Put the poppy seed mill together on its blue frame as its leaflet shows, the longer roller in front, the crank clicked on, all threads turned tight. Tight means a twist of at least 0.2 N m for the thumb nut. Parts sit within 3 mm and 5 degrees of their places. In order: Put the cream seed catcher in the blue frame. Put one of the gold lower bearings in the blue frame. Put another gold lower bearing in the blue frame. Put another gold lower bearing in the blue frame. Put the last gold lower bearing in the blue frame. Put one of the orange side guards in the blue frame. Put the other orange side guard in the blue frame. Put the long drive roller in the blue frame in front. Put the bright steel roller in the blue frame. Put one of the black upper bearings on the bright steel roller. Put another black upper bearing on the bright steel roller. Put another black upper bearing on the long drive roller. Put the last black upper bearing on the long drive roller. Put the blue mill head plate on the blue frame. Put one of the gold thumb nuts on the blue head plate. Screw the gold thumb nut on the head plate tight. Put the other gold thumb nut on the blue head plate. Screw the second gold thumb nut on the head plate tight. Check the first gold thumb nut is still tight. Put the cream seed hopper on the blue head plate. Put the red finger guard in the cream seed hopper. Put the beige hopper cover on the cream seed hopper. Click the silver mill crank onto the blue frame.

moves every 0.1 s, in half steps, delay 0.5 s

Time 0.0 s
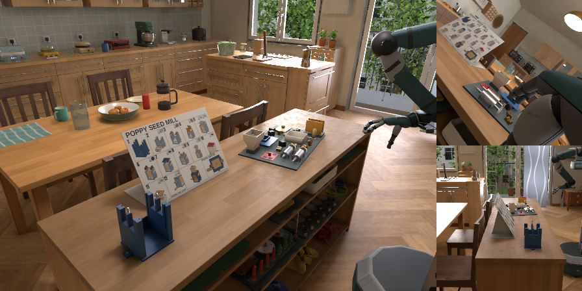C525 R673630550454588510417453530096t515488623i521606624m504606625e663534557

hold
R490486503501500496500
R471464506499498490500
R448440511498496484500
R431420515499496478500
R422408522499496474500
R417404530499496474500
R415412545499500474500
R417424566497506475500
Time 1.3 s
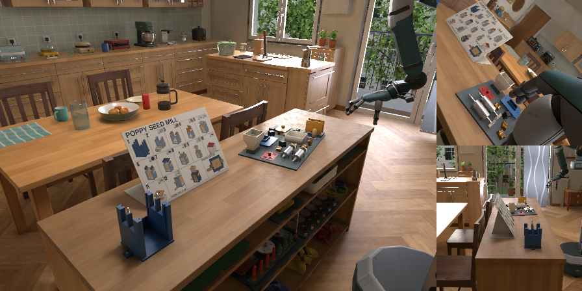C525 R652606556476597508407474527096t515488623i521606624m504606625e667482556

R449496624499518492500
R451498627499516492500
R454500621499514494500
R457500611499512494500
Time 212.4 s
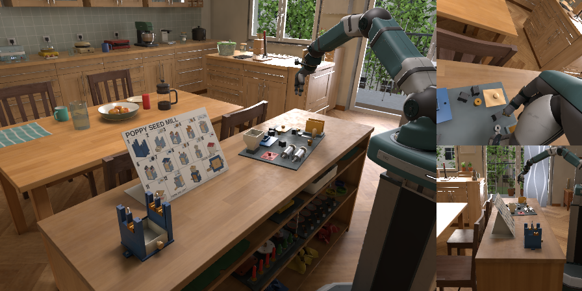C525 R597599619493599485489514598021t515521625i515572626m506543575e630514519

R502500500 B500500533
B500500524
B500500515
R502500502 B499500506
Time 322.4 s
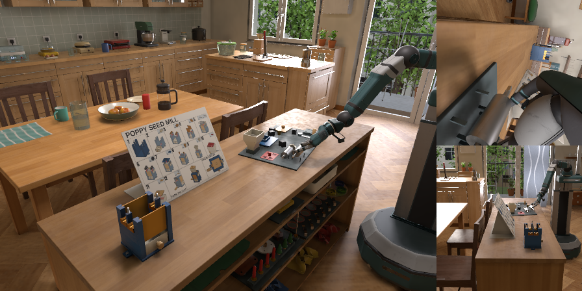C525 R599652574434561544445500416047t516505626i517589628m506546562e704551587

R485370504497504494500t499520499
R459390509490510487500
R434418512483518478500
R432456513481520475500
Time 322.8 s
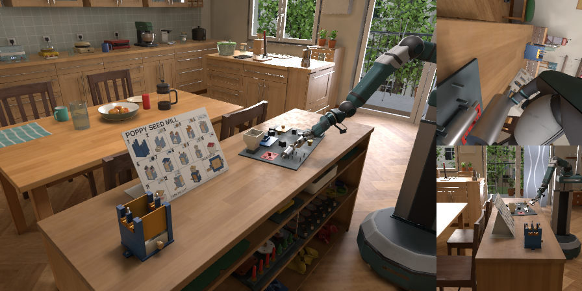C525 R599637574433560544445500416047t515505626i517589628m506546562e707541587

R444482511486516482500
R471492506493508491500
hold
hold
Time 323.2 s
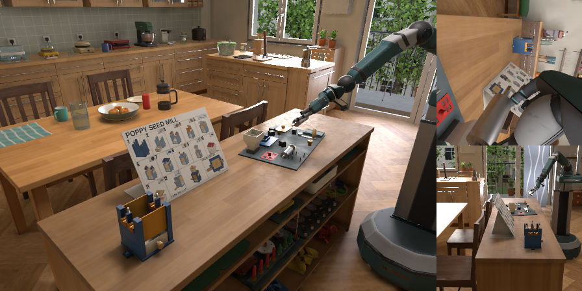C525 R592612575441568544440500420047t516506626i517589628m506546562e712526589

R502494498500500502500
hold
B502500500
B508500500
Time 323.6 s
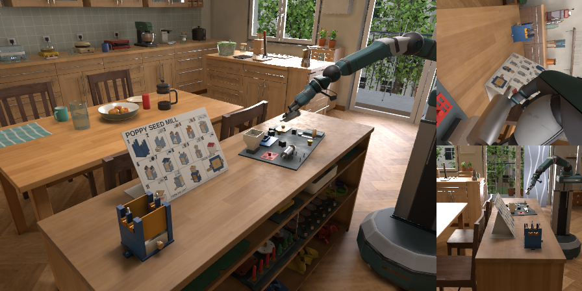C525 R583610577454578542433501426047t516506626i517589628m506546562e707537590

B514500500
B520500500
B526500500
R500496500 B532500500
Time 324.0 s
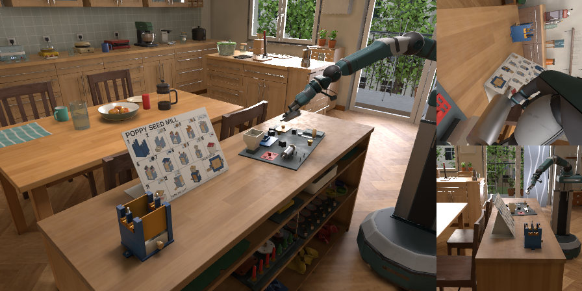C525 R583610577453578542433500426047t516506626i517589628m506546562e707537590

B537500500
B542500500
B546500500
B550500500
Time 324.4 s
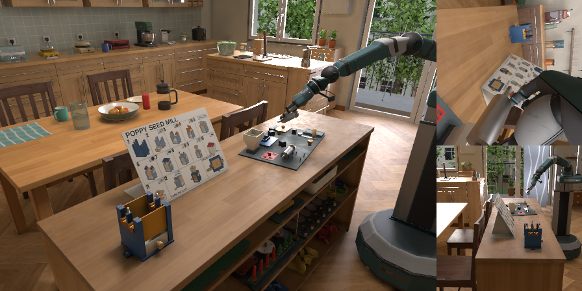C525 R578609572453578542433500426047t516506626i517589628m506546562e704537586

B555500500
B559500500
B562500500
B565500500
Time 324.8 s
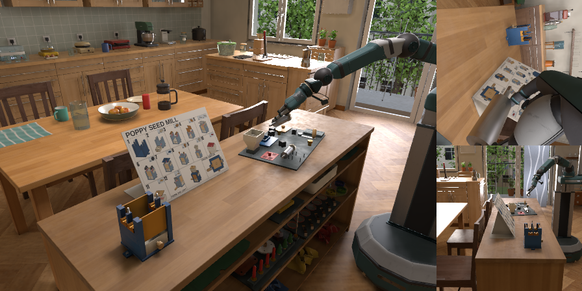C525 R567609559453578542433500426047t516506626i517589628m506546562e693537574

B568500500
B569500500
B571500500
B572500500
